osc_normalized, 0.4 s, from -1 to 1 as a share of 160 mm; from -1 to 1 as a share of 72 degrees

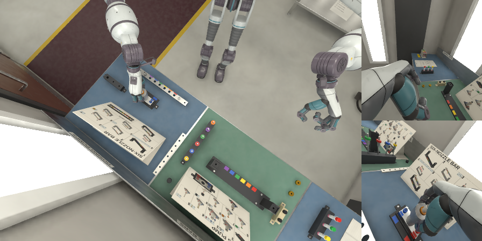R 706 -391 976, 0 1 -100, 100 5 0, 41, tips 20 26 153, 34 89 154, 8 86 154. L 733 405 1216, 60 -22 -76, -35 -94 0, 25, tips 24 -27 133, 25 -89 136, 9 -55 93. Base. Camera 990 -74 2014, -18 -6 -98, -25 97 -1

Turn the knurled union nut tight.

[0.003, -0.018, 0.001, 0.010, 0.002, 0.061, 0.55, 0.000, 0.000, 0.000, 0.000, 0.000, 0.000, 0.000, 0.000, 0.000, 0.000, -0.001, -0.003, 0.000, 0.000, 0.000, 0.59, 0.000, 0.000, 0.000, 0.000, 0.000, 0.000, 0.000, 0.000, 0.000, 0.000, 0.000, 0.000]
